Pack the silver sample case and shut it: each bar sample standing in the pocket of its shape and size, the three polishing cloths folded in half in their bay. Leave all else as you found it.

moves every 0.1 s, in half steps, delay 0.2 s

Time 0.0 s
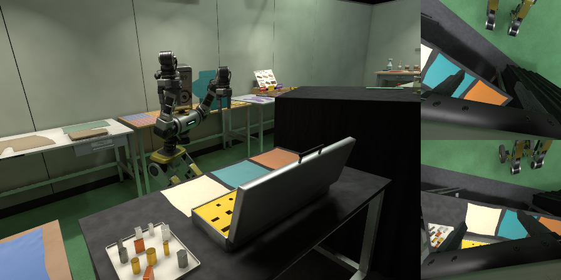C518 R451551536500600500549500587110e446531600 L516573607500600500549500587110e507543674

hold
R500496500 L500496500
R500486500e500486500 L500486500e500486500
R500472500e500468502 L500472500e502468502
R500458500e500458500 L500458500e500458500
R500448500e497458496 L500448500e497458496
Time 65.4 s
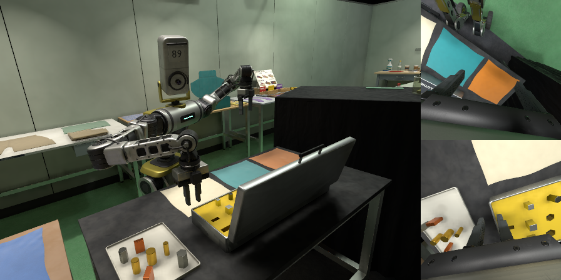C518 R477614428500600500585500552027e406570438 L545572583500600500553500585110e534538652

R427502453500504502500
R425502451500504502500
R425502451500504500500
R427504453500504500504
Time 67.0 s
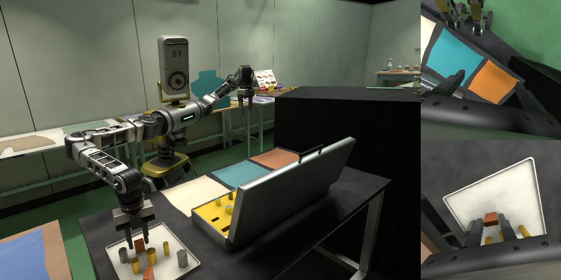C518 R437633403499600500589500545035e383564448 L545572583500600500553500585110e534538652

hold
hold
R500500500500500500485
hold
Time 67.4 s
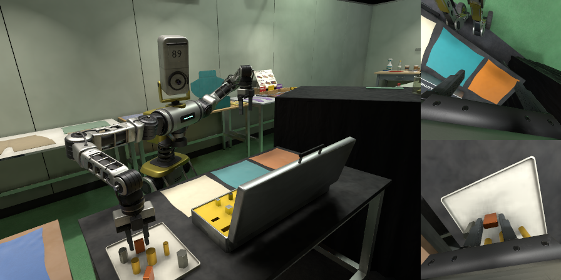C518 R438634403499600500589500545035e383564448 L545572583500600500553500585110e533538652

hold
hold
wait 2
R500482500500500500504
R500460500
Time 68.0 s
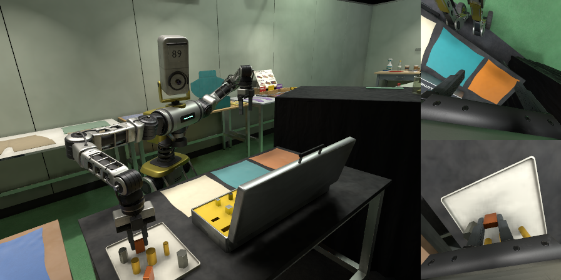C518 R438634403499600500589500545028e383564448 L545572583500600500553500585110e533538652

R500436500e489500505
R502420500e494504503
R508416501
R517422506500500500500
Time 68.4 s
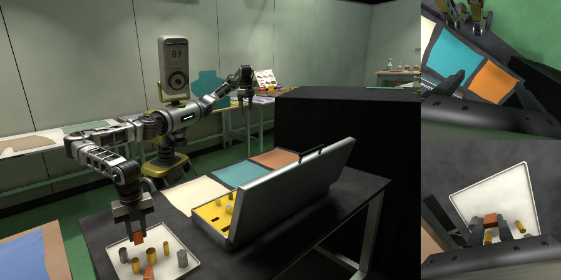C518 R438623403500600500589500545028e382564449 L545572583500600500553500585110e533538652

R541442513500498500500
R564464520500494500500
R580486524500492500500
R584496524500492500500
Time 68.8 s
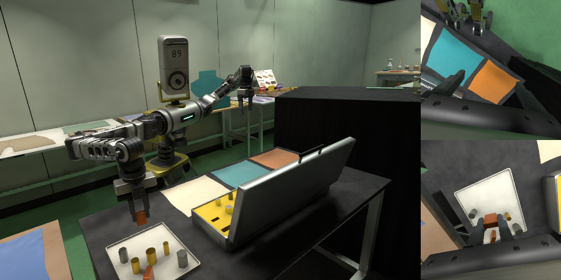C518 R446608406500600500588500547028e387565445 L544572583500600500553500585110e534538652

R581500526500494500500
R581500526500494498500
R581500526500494498500
R582500524500494500500
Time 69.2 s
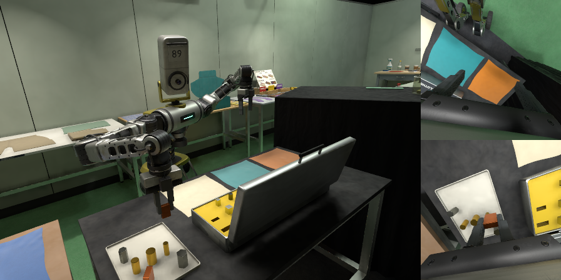C518 R461608410499600500586500551028e396567441 L545572583500600500553500585110e534538652

R582500524500494500500
R583498526500492498500
R583498526500492498500e572500489
R579502526500494500500e571496493
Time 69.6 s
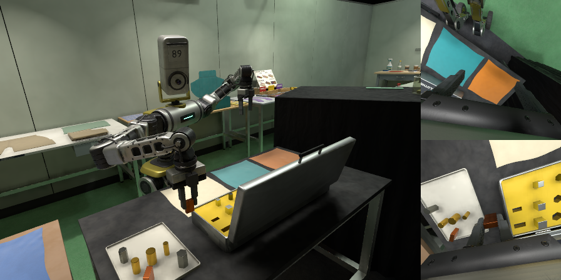C518 R479608416500600500583500555028e410569436 L545572583500600500553500585110e534538652

R564516520498496500500e557502497
R545532513498496500500
R521540507
R506538503
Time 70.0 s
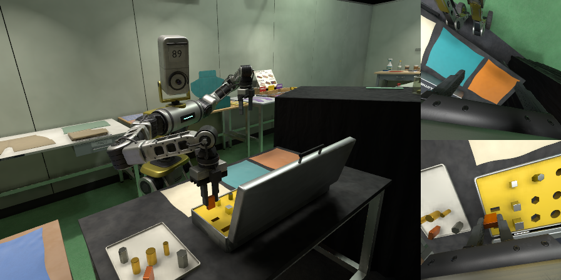C518 R495610421500600500581500559028e425570435 L545572583500600500553500585110e533538652

R500530500
R500522500
R500510500
hold
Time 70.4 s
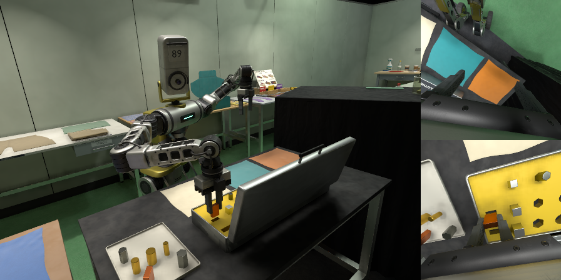C518 R497618421500600500581500559028e426573435 L545572583500600500553500585110e534538652

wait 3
R500502502
R500504502
R500506502
R500506500
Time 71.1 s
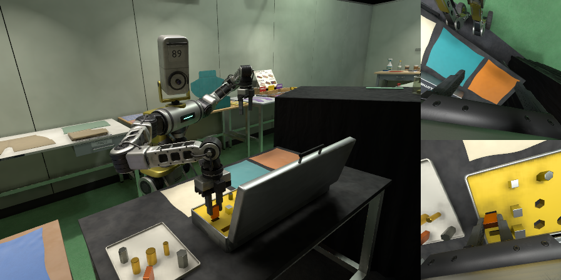C518 R497619421500600500581500559028e426573435 L545572583500600500553500585110e534538652

R500506500
R500506500
R500506500
R500508500
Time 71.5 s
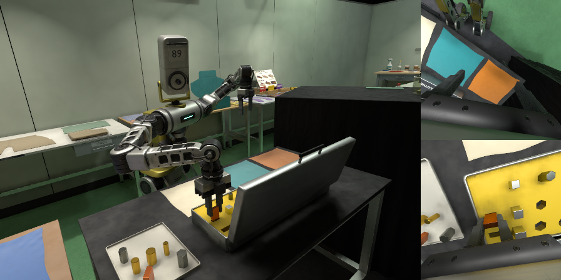C518 R496620422500600500581500559028e426573435 L545572583500600500553500585110e534538652

R500510500
R500510500
R500512500
R500512500
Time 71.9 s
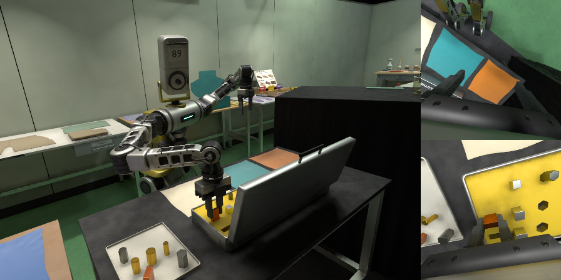C518 R497622422500600500581500559028e426574435 L545572583500600500553500585110e534538652

R500508500
R500506500
hold
hold
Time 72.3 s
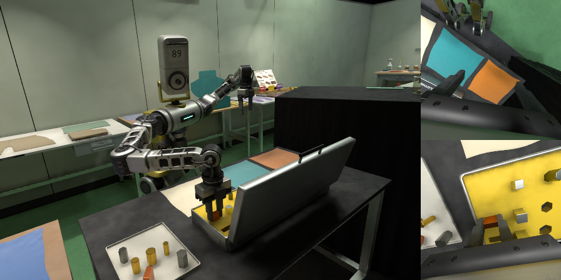C518 R497625421500600500581500559028e426575435 L545572583500600500553500585110e534538652

hold
R500500502500500500510
R500500500500500500508
hold
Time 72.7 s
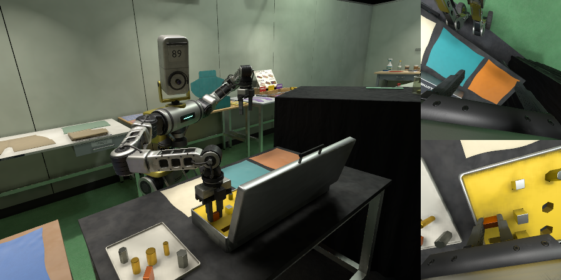C518 R497625421500600500581500559028e426575435 L545572583500600500553500585110e534538652

hold
hold
hold
R500484502
R500468500
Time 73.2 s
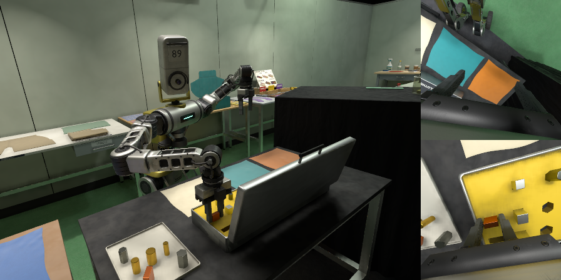C518 R497625421500600500581500559036e426575435 L545572583500600500553500585110e534538652

R494452497
R485446494500502500500
R458458483500508500500
R431480471502516500500
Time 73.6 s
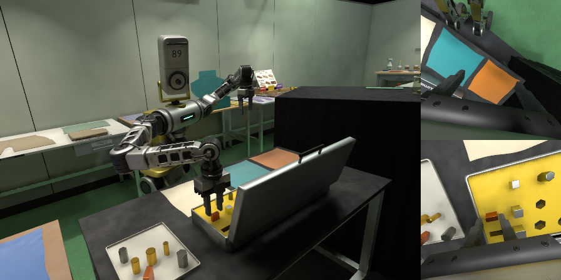C518 R496618421500600500581500559036e426573435 L545572583500600500553500585110e534538652

R418496466502520500500
R416504466500520500497
R415504468500520500497
R415504468500520500500
